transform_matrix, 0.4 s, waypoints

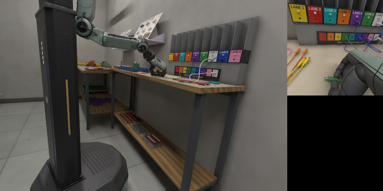R 473 -166 848, 33 37 -87, 75 -67 0, 0, tips 23 41 128, 25 67 130, 8 53 88, -13 49 78. Base. Camera -310 -827 934, 69 69 -23, 72 -69 7
matrix: 0.579 0.746 0.330 0.473 0.648 -0.666 0.370 -0.166 0.495 0.000 -0.869 0.848; gripper: 0.000; thumb: 0.023 0.041 0.128; index: 0.025 0.067 0.130; middle: 0.008 0.053 0.088; ring: -0.013 0.049 0.078
base: 0.000 0.000 0.000

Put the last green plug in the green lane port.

matrix: 0.578 0.746 0.330 0.474 0.648 -0.666 0.370 -0.168 0.496 0.000 -0.869 0.856; thumb: 0.023 0.049 0.125; index: 0.026 0.060 0.127; middle: 0.008 0.053 0.081; ring: -0.013 0.049 0.073
